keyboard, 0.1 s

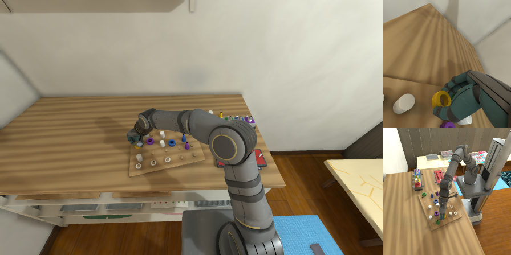R -251 532 410, 0 100 0, -91 0 41, 26, tips 13 19 104, 20 58 105, 5 58 105. Base. Camera 584, 0 72 70, 100 0 0

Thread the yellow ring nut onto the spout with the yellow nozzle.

> d21 r7 w8 e1 x15
